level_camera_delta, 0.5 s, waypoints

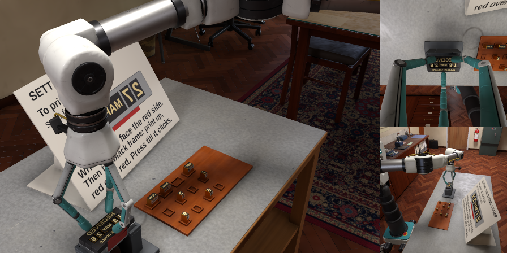R -151 531 510, 0 100 0, 91 0 41, 44, tips 0 -29 199, 25 14 199, -24 14 199. Base. Camera 650, 0 55 84, 100 0 0

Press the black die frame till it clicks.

R500455500500500500526t500487500i511506500m489506500 B500500500
